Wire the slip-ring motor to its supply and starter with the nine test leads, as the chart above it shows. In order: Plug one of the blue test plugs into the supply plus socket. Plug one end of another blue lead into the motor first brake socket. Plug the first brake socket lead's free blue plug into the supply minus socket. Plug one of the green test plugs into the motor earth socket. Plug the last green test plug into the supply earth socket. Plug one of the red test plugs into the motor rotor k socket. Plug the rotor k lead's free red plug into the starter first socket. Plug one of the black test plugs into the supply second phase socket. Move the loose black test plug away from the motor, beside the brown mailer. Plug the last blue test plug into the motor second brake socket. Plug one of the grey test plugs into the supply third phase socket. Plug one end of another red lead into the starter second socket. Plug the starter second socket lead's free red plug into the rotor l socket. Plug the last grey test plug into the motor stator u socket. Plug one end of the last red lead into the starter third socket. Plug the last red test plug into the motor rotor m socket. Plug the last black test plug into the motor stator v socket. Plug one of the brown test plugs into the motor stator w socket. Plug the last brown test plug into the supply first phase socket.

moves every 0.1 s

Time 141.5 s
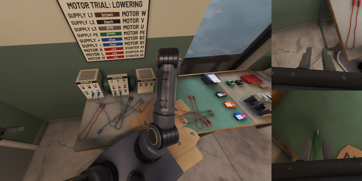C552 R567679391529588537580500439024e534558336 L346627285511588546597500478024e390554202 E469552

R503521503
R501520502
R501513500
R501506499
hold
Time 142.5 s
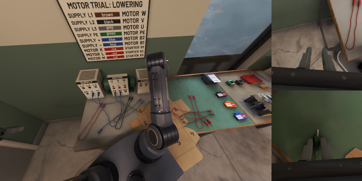C552 R568687392529588537579500439012e525567343 L346628285511588546597500478024e390554202 E469552

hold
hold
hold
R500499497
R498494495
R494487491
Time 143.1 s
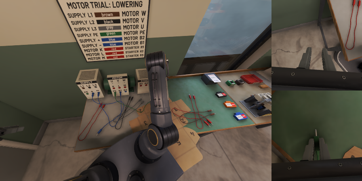C552 R567686391529588537579500439011e524566342 L346627285511588546597500478024e390554202 E469552

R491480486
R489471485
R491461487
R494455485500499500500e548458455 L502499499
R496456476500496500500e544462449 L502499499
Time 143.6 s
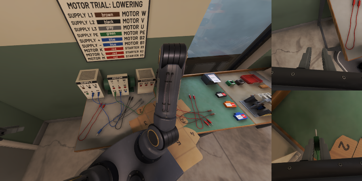C552 R562670384529588537579500439012e534549326 L346628285511588546597500478024e390554202 E469552

R494461466500493500500e531468447
R490470458500491501500e525474446
R483477456500490500500e526481446
R472483458499489500500e527489451
R462486463499488500500e525494460
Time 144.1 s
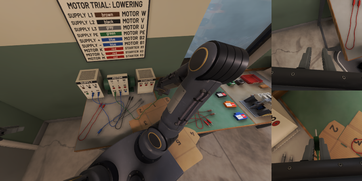C552 R552653362521588542589500455011e550537297 L346627285511588546597500478024e390554202 E469552

R456489469500488500500
R452492472500489500500
R451494476499490500500
R449495478499490501500
R447495478500489501500
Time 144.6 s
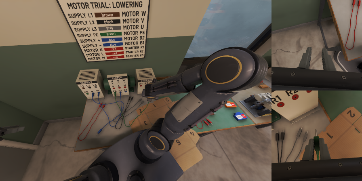C552 R525649349512588545597500474011e555536289 L346628285511588546597500478024e390554202 E469552

R448495478500489500500
R448495478500489500500
R447496478499490501500
R448496479499491501500
R447497480500491501500
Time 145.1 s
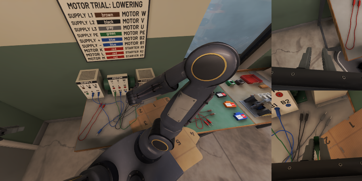C552 R497647337504588547600500492011e545535295 L346628285510588546597500478024e390554202 E469552

R447499480500491501500
R447500481500493500500
R446501482500494500500
R447502483499495501500
R449503485499495501500
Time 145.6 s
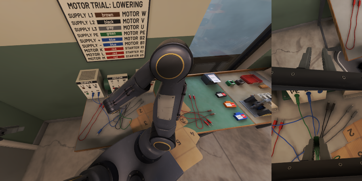C552 R468647328498588547600500504011e522535299 L346628285511588546597500478024e390554202 E469552

R447505485500496501500
R448506486500497501500
R447507487500498501500
R447507488500498500500
R446507490500498500500
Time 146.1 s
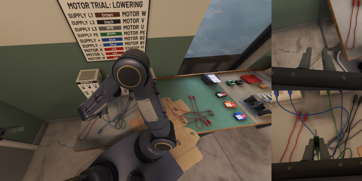C552 R439651321497588547600499509011e498542299 L346628285511588546597500478024e390554202 E469552

R447506494500498501500
R448507500500498501500
R448508508500498501500
R451508518500498501500
R456507528
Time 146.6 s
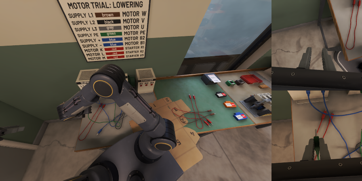C552 R413655324495589546599500512011e479555300 L346628285511588546597500478024e391554202 E469552

R462507537
R466508542
R471510544
R477515543
R484519541
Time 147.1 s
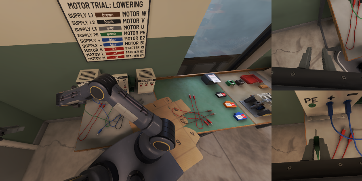C552 R395662347495589546599500512011e468572309 L346628285511588546597500478024e391554202 E469552

R492520537
R497516530
R500508521
R501501512
R501499505
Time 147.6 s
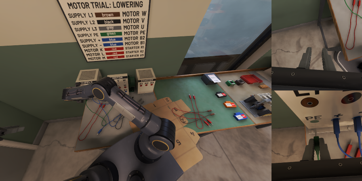C552 R393668359494588546599500512011e465582314 L346628285511588546597500478024e391554202 E469552

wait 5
R502498500
hold
hold
hold
R502499500499500500500
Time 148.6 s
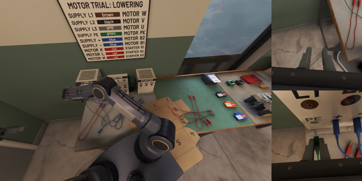C552 R393668359494588546599500512011e465582314 L346628285511588546597500478024e391554202 E469552

R502499500497500499500
R501498501494500499500
R500498502492500499500
R500498504494500499500
R500498506496500500500
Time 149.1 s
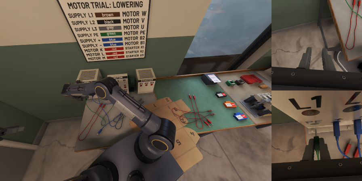C552 R392667360496592538599500512011e466585318 L346628285511588546597500478024e391554202 E469552

R500499507
R500499508499500500500
R501499508
R501499507
R501499505
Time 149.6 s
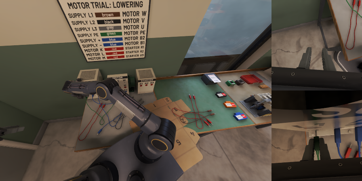C552 R392667364496593535599500512011e466589320 L346628285511588546597500478024e391554202 E469552

hold
hold
R501499505
R501499509
R500499512
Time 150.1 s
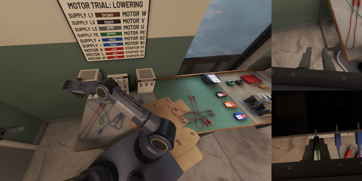C552 R391667366496594535599500512011e465591320 L346628285511588546597500478024e391554202 E469552

R500499514
R500499516
R500499516
R500499516
hold
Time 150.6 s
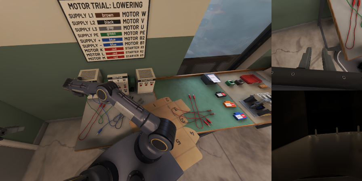C552 R391667369497594533599499512011e464595322 L346628286510588546597500478024e390554203 E469552

R500499511
R501499507
R502499502
R503499499
R503499498
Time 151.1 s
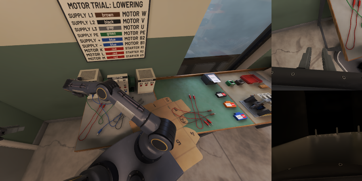C552 R391667367496594535599500512011e465591320 L346628285511588546597500478024e391554202 E469552

hold
hold
hold
R503498498500500500513
hold
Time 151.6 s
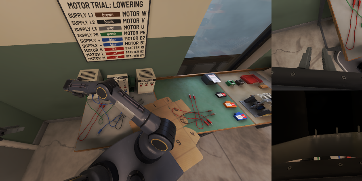C552 R392667367495593536599500513011e466590320 L346628285511588546597500478024e391554202 E469552

hold
hold
hold
hold
L502500501
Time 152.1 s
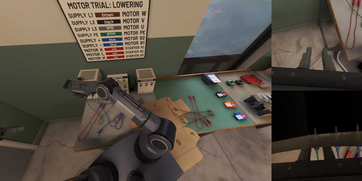C552 R392667367495593536599500513024e465590320 L346628285511588546597500478024e391554202 E469552

R502495497 L505501503
R503489493 L510503506
R507479486e507480498 L519507512500501500500
R514472481e513469498 L527511518500502500500
R529475485501501500500e524460501 L534514523
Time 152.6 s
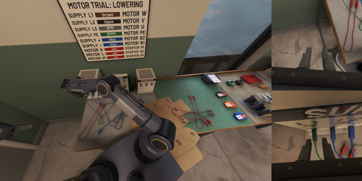C552 R394659362495593536599500512024e469581319 L353631290511588546597500476024e391554203 E469552

R545483489 L539517527500502500500
R555490494501501500500 L541518530
R556494495501502500500 L540518529500502501500
R558495496 L541519529
R557494496 L540518529501501500500
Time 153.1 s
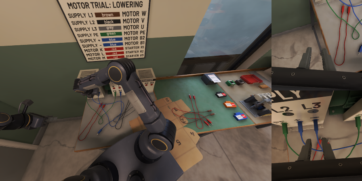C552 R420654358496592538599500510024e488559320 L373641305512589545596500474024e388554212 E469552

R558494496500502500500 L541518530501502500500
R558494495501502500500 L541519529500502500500
R557495495501502499500 L541518529500502500500
R557495496e539482494 L541518529e496507538
R557494496500501499500e541484493 L541519529500502500500
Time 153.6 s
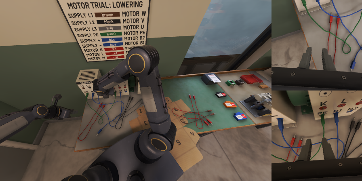C552 R447651356497592539600500508024e509546316 L392651320514588545596500471024e385557229 E469552

R557494496501502500500e541484490 L540519529
R556494496 L538519528500501500500
R556494496501502500500 L537523528500502500500
R556494496 L530532525
R555495496501501499500 L520539520
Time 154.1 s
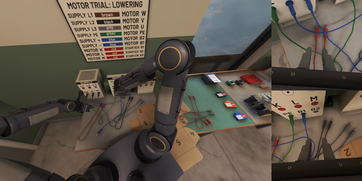C552 R480648353497591541600501505024e531538307 L414665336516588544595500467024e389561254 E469552

R556495496501501499500 L514543517
R555494496501502500500 L512541515
R556494495 L517531516
R556494495501502500500 L523517518
R556494495501502499500 L520506514
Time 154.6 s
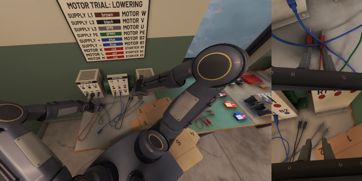C552 R507646351498591542600501503024e553536292 L421683345516588544595499467024e397570274 E469552

R556494496 L513502508
R555494496501501499500 L506500503
R554494495501502500500
R555494495501502500500 L500499499
R556494496
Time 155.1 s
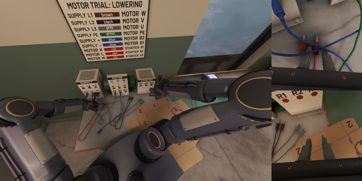C552 R536643349499590544600501500024e565539270 L426684348515588544595500468024e401570278 E469552

R556493496501501499500e518512467
R555493496501502499500e519515470
R556494496501502499500e519517472
R555494495501501499500e518517475
R556493495501501499500e519518477
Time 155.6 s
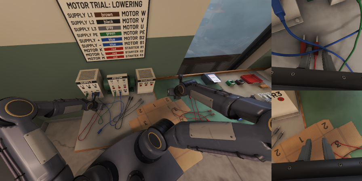C552 R568640347501589546600501497024e576547254 L426684348515588544595500468024e400570278 E469552

R555494496501501499500e518519480
R549495496501502499500e515518485
R542495496
R531495497
R518497498
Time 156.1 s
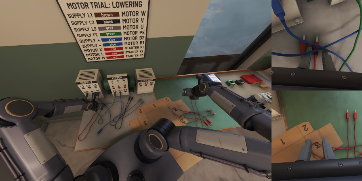C552 R592638346502588547600500495024e584556246 L426684349515588544595500468024e400570278 E469552

R508498499
R502499499
hold
hold
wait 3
R498499498 L499500499
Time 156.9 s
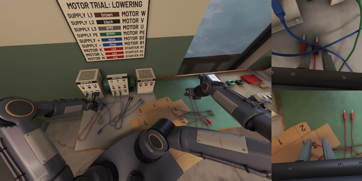C552 R595638345502588547600500495024e584557246 L426684349515588544595500468024e400570278 E469552

hold
hold
hold
L501497501501501500497
L502496504
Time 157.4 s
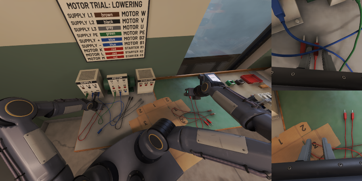C552 R594638345502588546600500495024e584557246 L426684349516588544594500467024e400570278 E469552

L501501504
L501508503
L500511501
L500509500
hold
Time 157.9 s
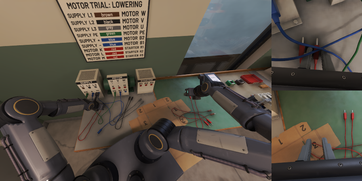C552 R594638345502588547600500495024e584557245 L427687351516588545594500467021e401573280 E469552

L500501499
L500500499500500500479
hold
hold
hold
L499499499
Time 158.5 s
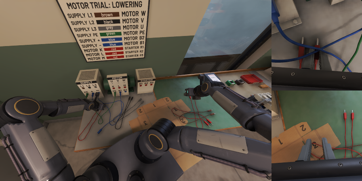C552 R594638345502588547600500495024e584557246 L427687351516588544594500467011e401573281 E469552

L498496496
L496494492
L492493485
L488492479
L488482480
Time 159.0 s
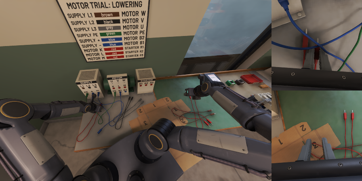C552 R594638345502588546600500495024e584557245 L423684344516588545594500467011e398570276 E469552

L492471485
L497462490
R500499499 L501456494500499500500
L512456502500495500500
L523462509500490500500
